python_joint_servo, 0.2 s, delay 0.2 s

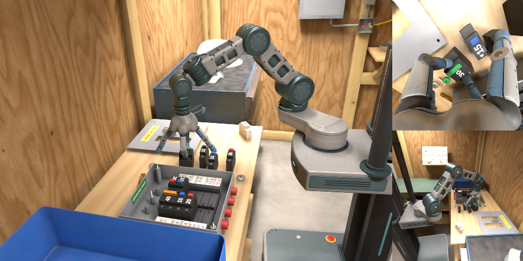R joints 49 -74 34 88 0 58 -71, 567 61 69, 0 0 -100, -10 100 0, 38, tips 0 -29 156, 105 0 153, 0 28 157, -105 0 153. Torso joints 563. Base. Camera 331 1069 704, 17 -87 -47, -99 -16 -6
arm.servo_j([0.851, -1.288, 0.594, 1.535, 0.000, 1.010, -1.231])
arm.gripper.move(0.038)
arm.move_thumb(0.000, -0.029, 0.156)
arm.move_index(0.105, 0.000, 0.153)
arm.move_middle(0.000, 0.028, 0.157)
arm.move_ring(-0.105, 0.000, 0.153)
torso.move(0.563)
base.move(0.000, 0.000, 0.000)

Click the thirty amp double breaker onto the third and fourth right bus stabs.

arm.servo_j([0.801, -1.259, 0.488, 1.502, 0.002, 1.148, -1.037])
arm.gripper.move(0.023)
arm.move_thumb(0.000, -0.010, 0.148)
arm.move_index(0.100, 0.000, 0.154)
arm.move_middle(0.000, 0.000, 0.143)
arm.move_ring(-0.099, 0.000, 0.155)
